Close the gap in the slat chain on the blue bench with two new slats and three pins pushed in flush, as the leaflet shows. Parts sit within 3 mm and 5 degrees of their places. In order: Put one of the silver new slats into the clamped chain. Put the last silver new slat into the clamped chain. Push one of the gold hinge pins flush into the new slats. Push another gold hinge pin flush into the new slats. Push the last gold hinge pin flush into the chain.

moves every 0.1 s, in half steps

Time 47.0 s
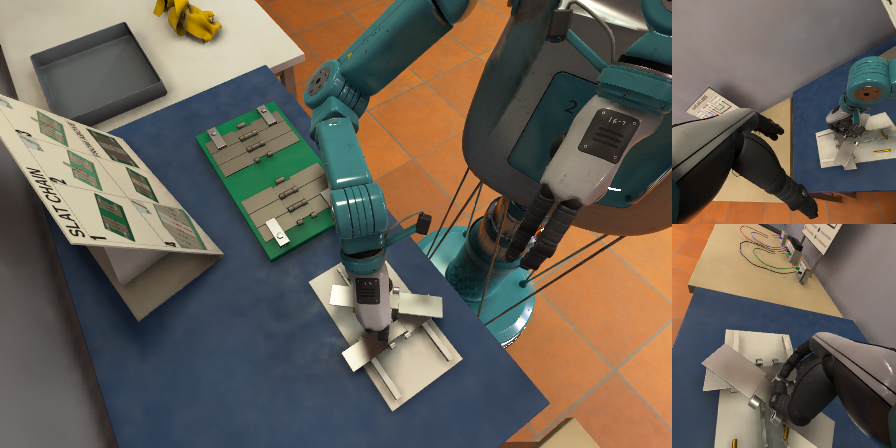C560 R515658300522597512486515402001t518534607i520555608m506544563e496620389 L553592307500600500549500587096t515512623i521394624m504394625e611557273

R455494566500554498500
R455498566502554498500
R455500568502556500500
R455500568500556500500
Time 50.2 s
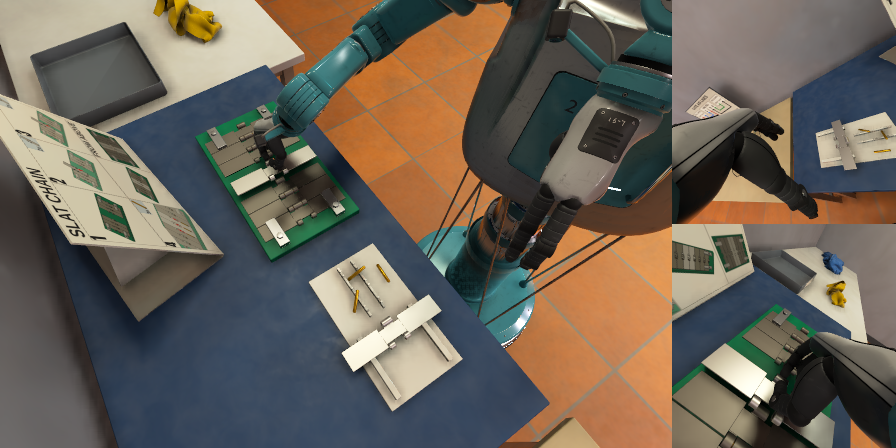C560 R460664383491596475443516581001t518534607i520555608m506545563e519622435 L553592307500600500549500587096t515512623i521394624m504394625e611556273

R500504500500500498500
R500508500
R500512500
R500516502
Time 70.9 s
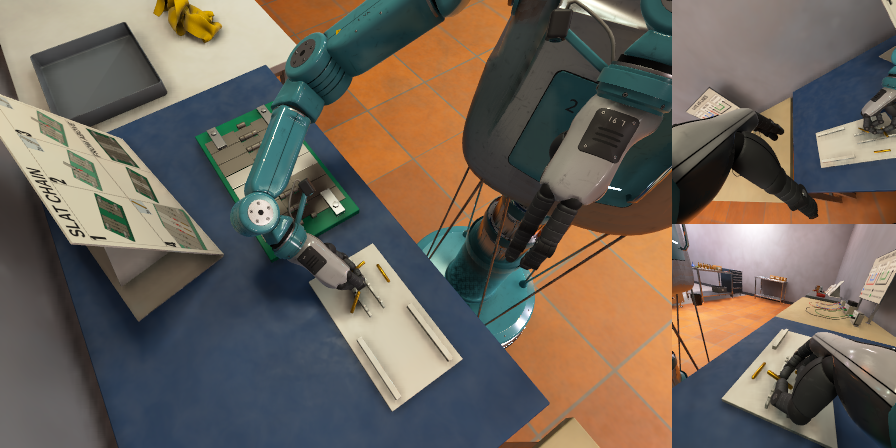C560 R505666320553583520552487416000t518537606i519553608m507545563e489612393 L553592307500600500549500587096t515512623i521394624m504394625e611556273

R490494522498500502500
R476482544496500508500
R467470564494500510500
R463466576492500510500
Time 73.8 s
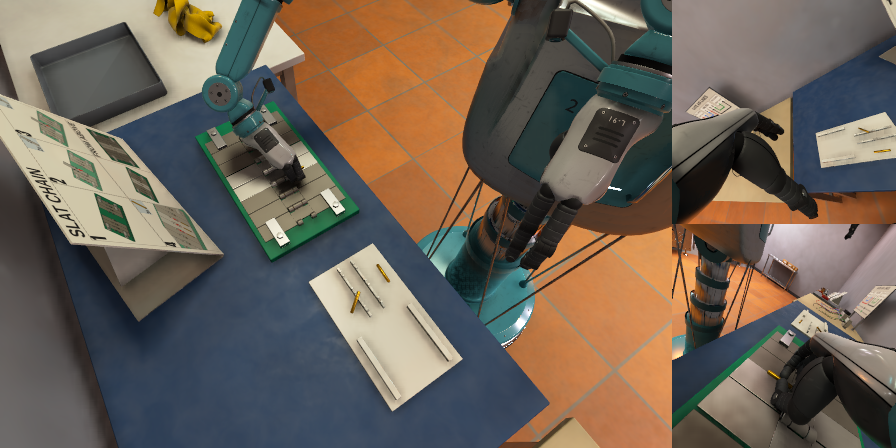C560 R473669378525597502559487420000t518537606i519553608m507545563e483579428 L553592307500600500549500587096t515512623i521394624m504394625e611556273

R494500494
R494500496
R494500498t501503498i501495497
Rt500501499i500498499
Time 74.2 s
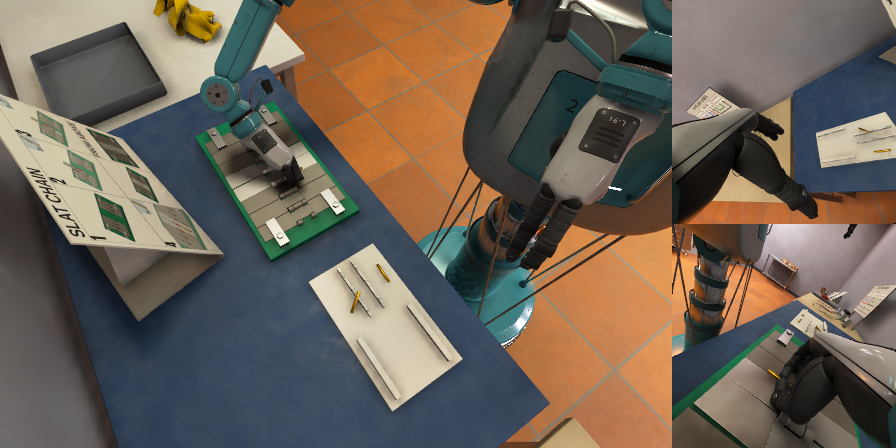C560 R472669378525597503559487420000t519537606i519553608m507545563e484580428 L553592307500600500549500587096t515512623i521394624m504394625e611556273

Rt499499500i500501500
Rt499498500
Rt499497500i500502500
Rt499496501i500503500
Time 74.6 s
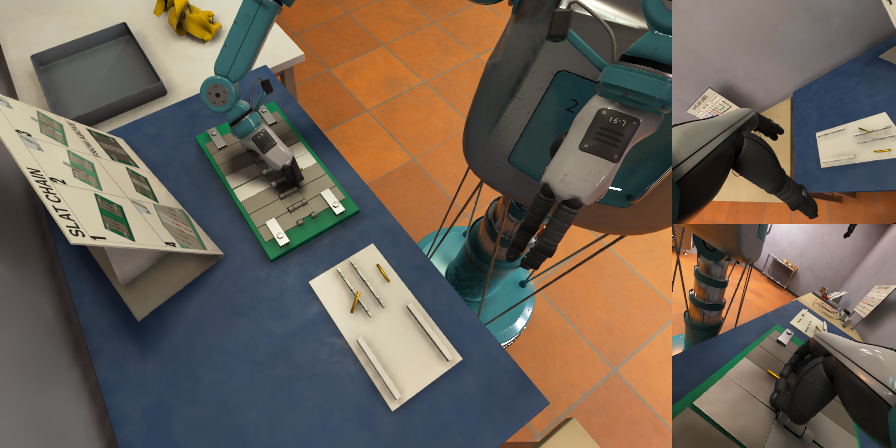C560 R472669377524597503559487420000t519537605i519555608m507545563e484580428 L553592307500600500549500587096t515512623i521394624m504394625e611556273

Rt499494501i499505500
Rt498493501i499504500
Rt498492501
hold
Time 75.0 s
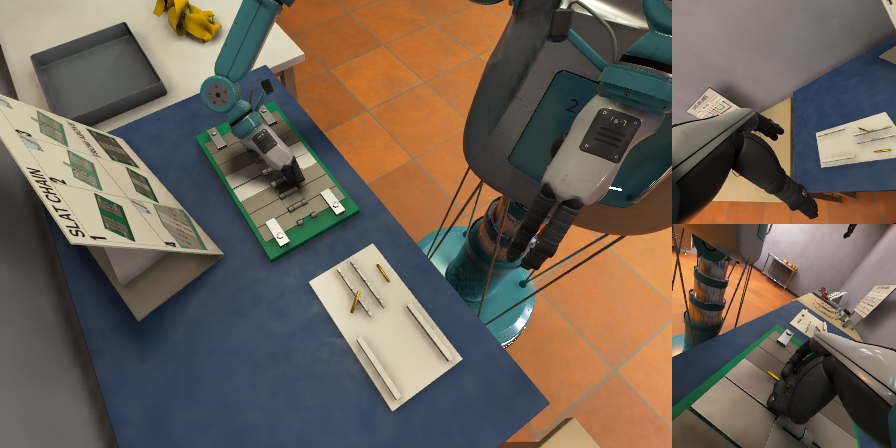C560 R472668377524597503559487420004t519533606i518559608m507545563e484580428 L554592307500600500549500587096t515512623i521394624m504394625e611556273

Rt497494501
R496502500t497495501i500499500
hold
Rt496497501
Rt496498501
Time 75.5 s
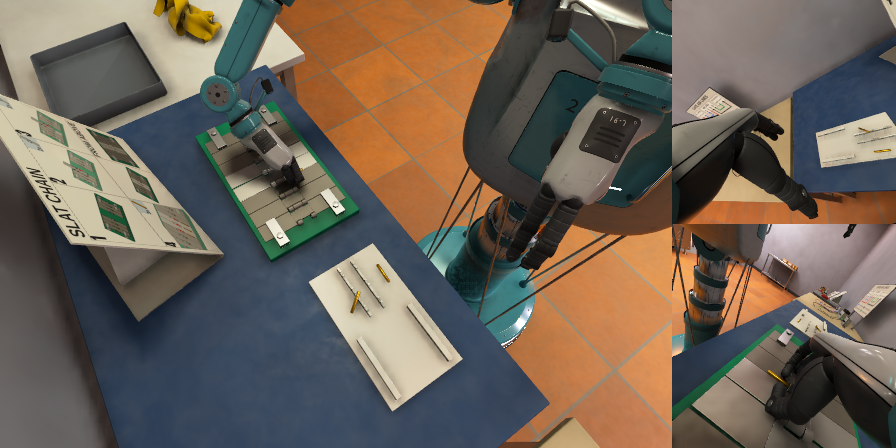C560 R472668377524597503559487420007t519529606i518558608m507545563e484580428 L554592307500600500549500587096t515512623i521394624m504394625e611556273

R500502502
R514500510t496499500
R528498520t496500500
R528498520500500500500
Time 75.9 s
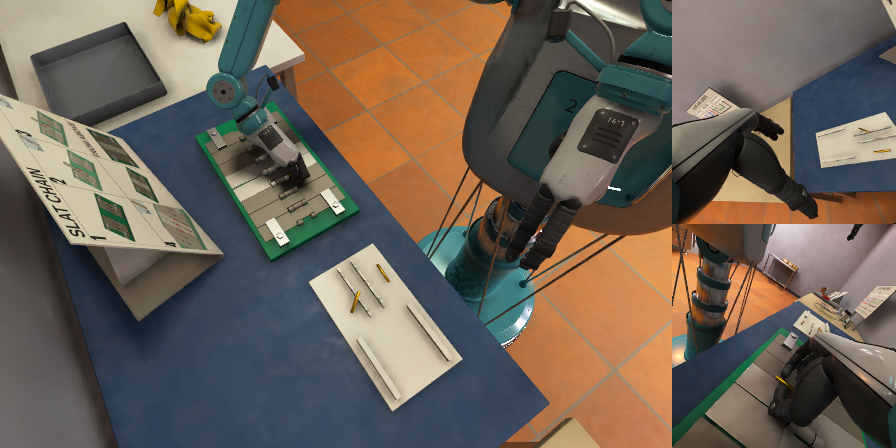C560 R476668380524597503559488420007t515529606i518558608m507545563e483575428 L553592307500600500549500587096t515512623i521394624m504394625e611556273

R520500516502504500500t500501500
R514500512502506502500t502503500i500502500m500499505
R512500512502508502500t503504499m500498507
R510500512502508502500t502503500m500499509
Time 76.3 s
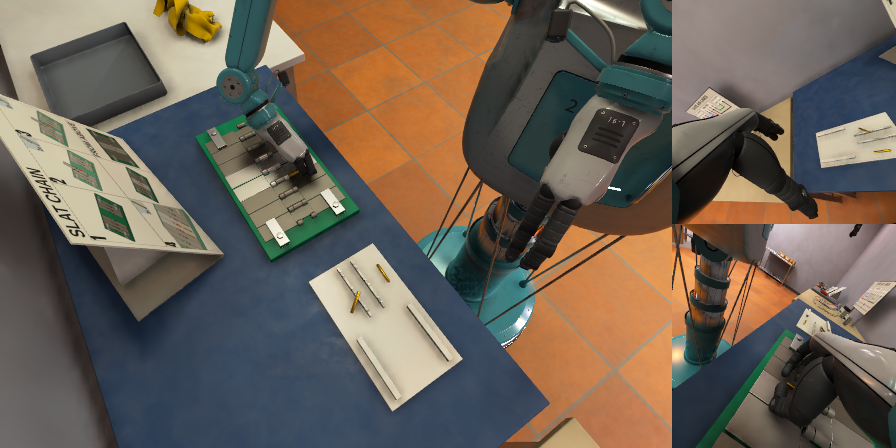C560 R479668383523597503555490417004t517533606i518560608m507543568e481567426 L553592307500600500549500587096t515512623i521394624m504394625e611556273

R506502512506512502500
R500502510508520504500m500501504
R494502510510524506500
R492502508510526506500m500500502
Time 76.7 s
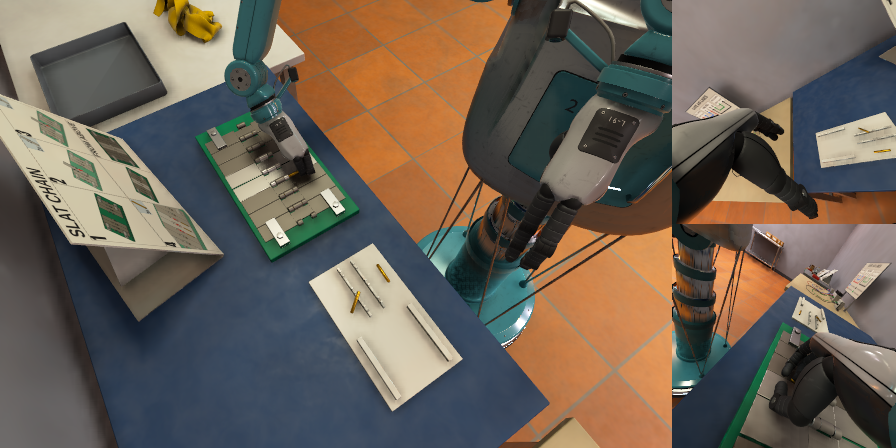C560 R478669385520598506542497409003t517533606i518560608m507544573e483565429 L553592307500600500549500587096t515512623i521394624m504394625e611556273

R490502506508520504500
R486502496
R484502490
R482500486
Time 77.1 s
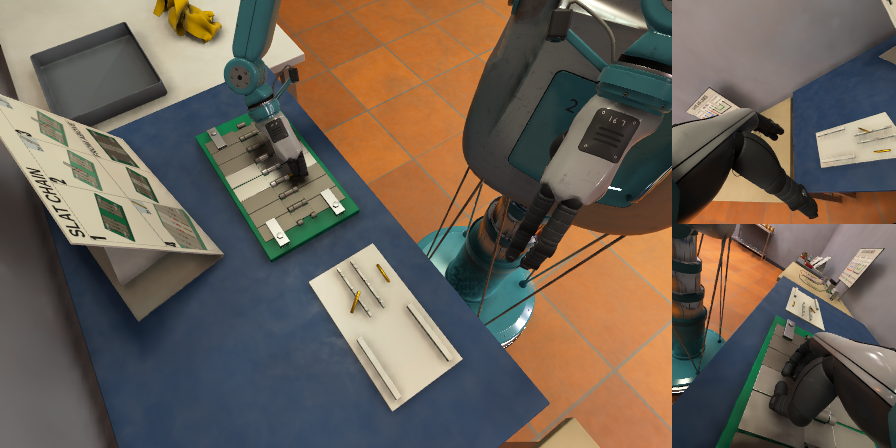C560 R475669384520598507536499407003t517533606i518560608m507543574e483565430 L553592307500600500549500587096t515512623i521394624m504394625e611556273

R480500486
R480500488
R482500488i500501500
R482500488
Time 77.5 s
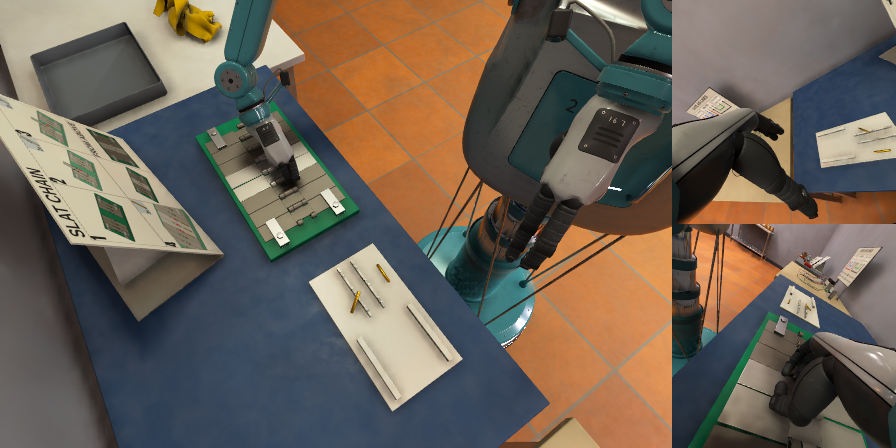C560 R471669381520598507536499407003t517534606i518560608m507543574e483567429 L553592307500600500549500587096t515512623i521394624m504394625e611556273

R486502490
R488502492
R492500494
Rt500500501
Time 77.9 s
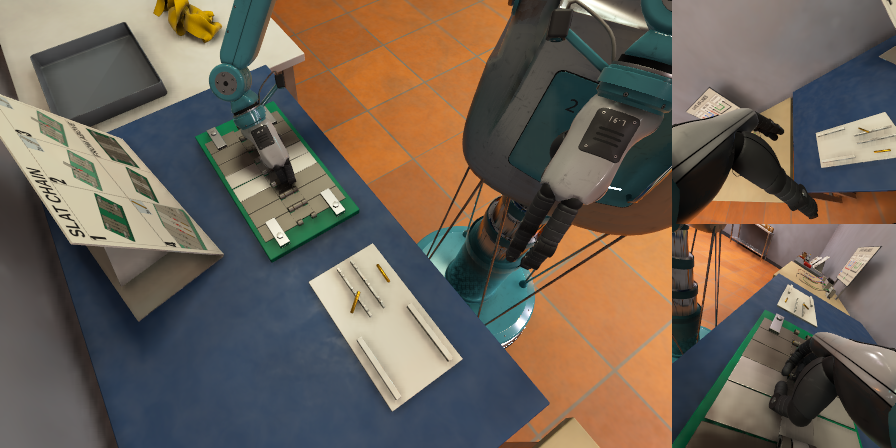C560 R469669380520598507537499407003t517534606i519561608m507543574e482569428 L553592308500600500549500587096t515512623i521394624m504394625e611556273

Ri499500500
hold
hold
R500498502
R502496504
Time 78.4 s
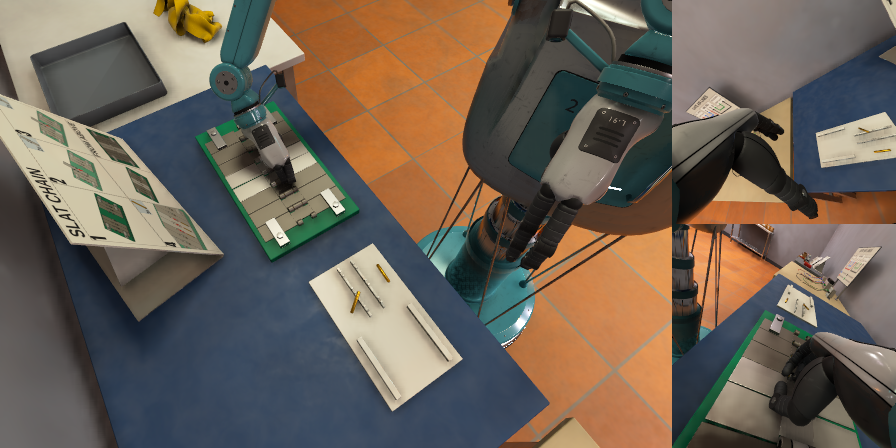C560 R469669380519598507537499407003t517534607i518560608m507543574e482569428 L553592307500600500549500587096t515512623i521394624m504394625e611556273

R502490504
R502488502
R502492500
Re504502508 Le500502500
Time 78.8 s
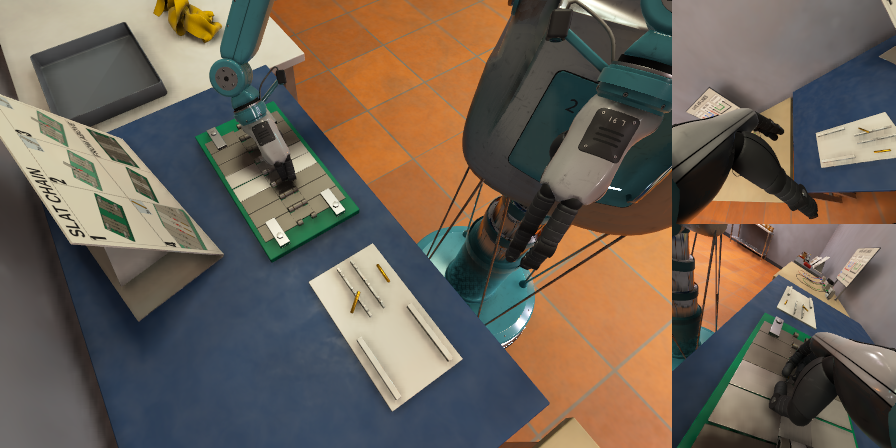C560 R470667381519598507536500407003t517533607i518560608m507543574e483567429 L553592307500600500549500587096t515512623i521394624m504394625e611556273

hold
R500500498500500500500
Re504504506 Le502500500
hold
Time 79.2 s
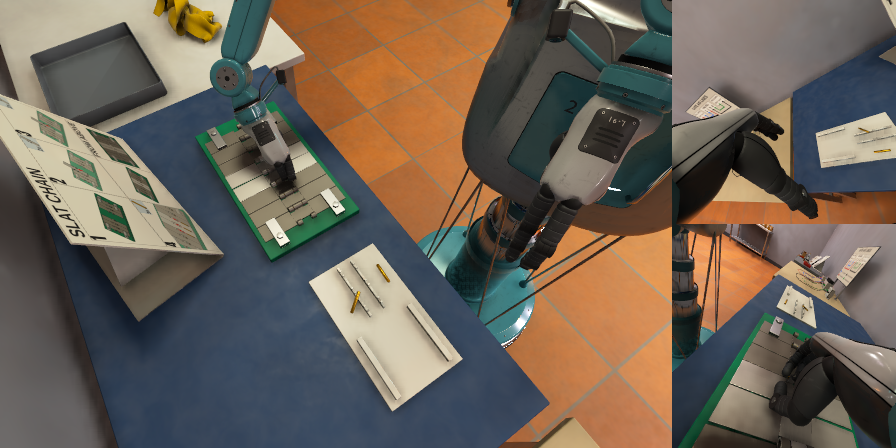C560 R470667380519598507536500407003t517533607i518560608m507543574e483568430 L553592307500600500549500587096t515512623i521394624m504394625e611557273

hold
Rt500499500i500501500
R510492490500504500500
R522482474498512500500e512492522 Le502500500
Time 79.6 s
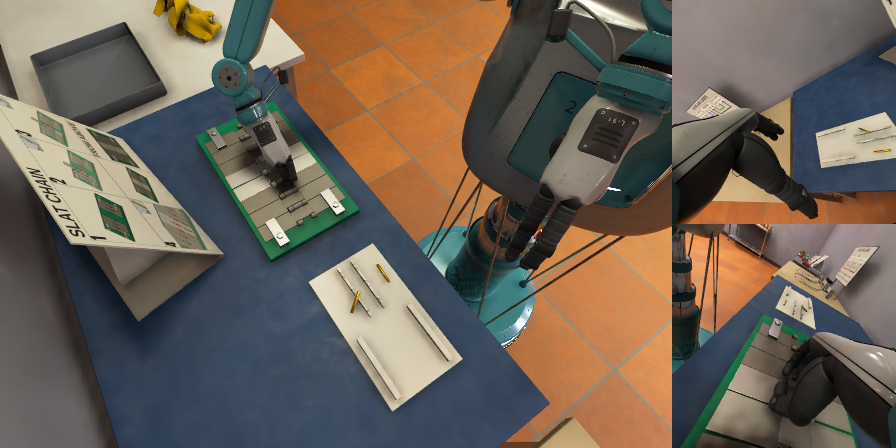C560 R471666379520598507534500406004t517533607i518561608m507543574e484568431 L553592307500600500549500587096t515512623i521394624m504394625e611557273

R538474454498520502500e514488528
R553468435496528502500e514484522
R561474429496532500500e508484512
R561482427496532500500
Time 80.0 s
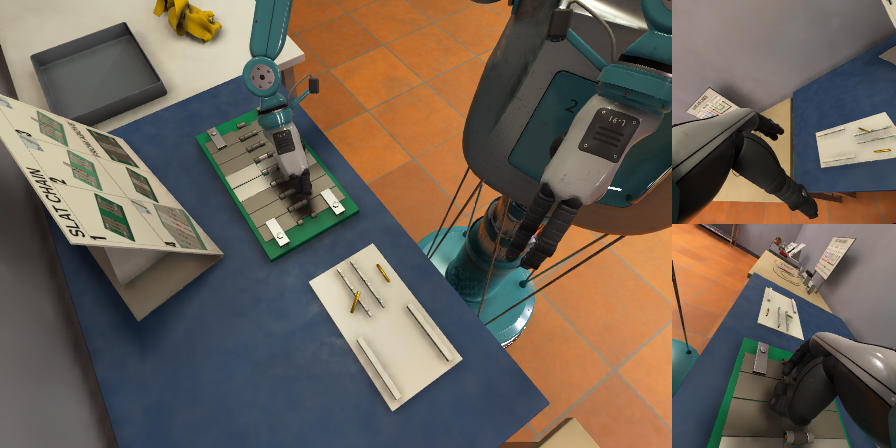C560 R482660365519598501514498401004t517533607i518561608m507543574e486565435 L553592308500600500549500587096t515512623i521394624m504394625e611556273

R549488439496526500500
R534494460496518500500
R524498472496512500500
R522500474498510500500
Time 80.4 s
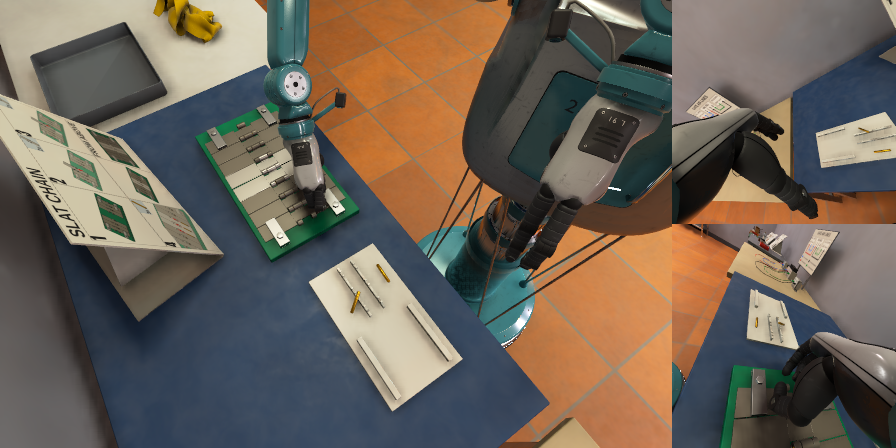C560 R489659356519598496501496400004t517533607i518561608m507543574e486564434 L553592308500600500549500587096t515512623i521394624m504394625e611556273

R520502476500510502500
R520500476498512502500
R520498478498510500500
R518500480498508498500
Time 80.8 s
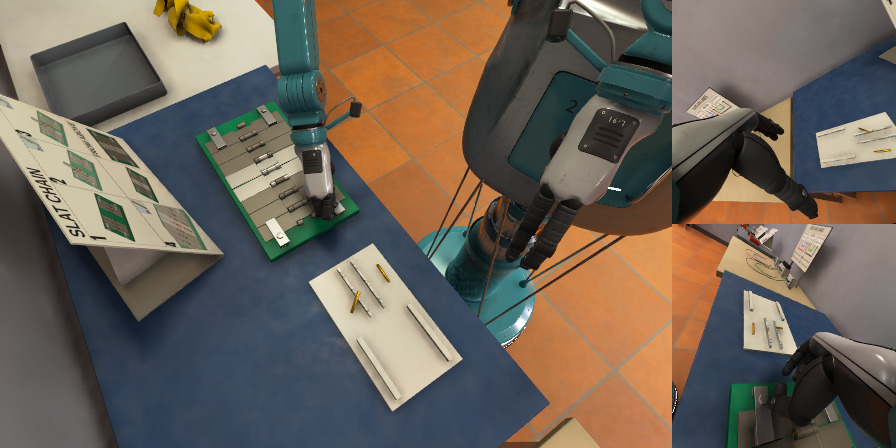C560 R493659351518598494494495400004t517533607i518561608m507543574e484564431 L553592307500600500549500587096t515512623i521394624m504394625e611556273

R516500482500508500500
R516500482500508500500
R514500482498510500500
R516500482498508500500
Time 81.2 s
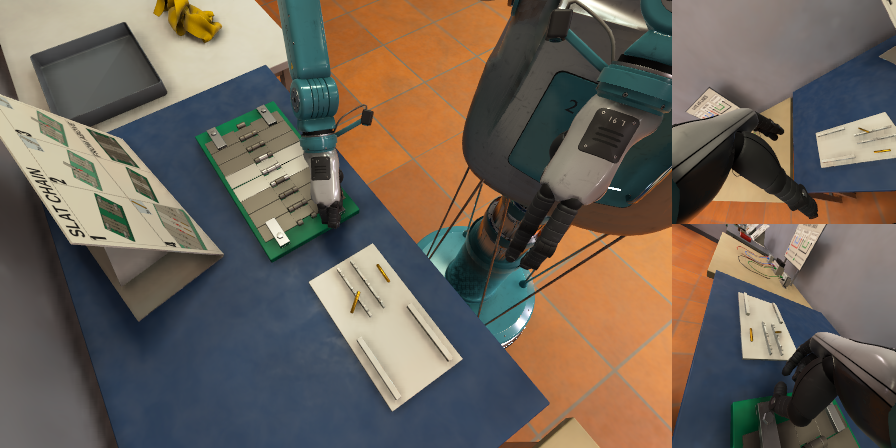C560 R497659347518598492488494401004t517533607i518561608m507543574e483567430 L553592307500600500549500587096t515512623i521394624m504394625e611556273

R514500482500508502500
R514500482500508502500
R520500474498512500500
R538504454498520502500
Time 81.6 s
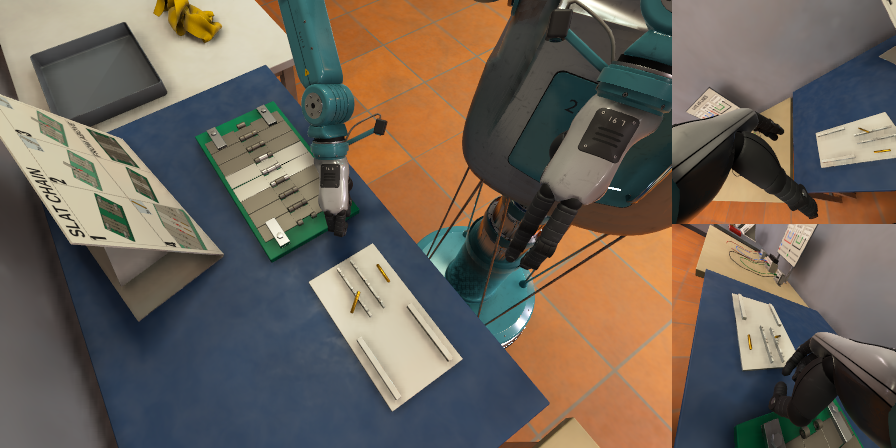C560 R501659342516598491480494402004t517533607i518561608m507543574e482571428 L553592308500600500549500587096t515512623i521394624m504394625e611556273

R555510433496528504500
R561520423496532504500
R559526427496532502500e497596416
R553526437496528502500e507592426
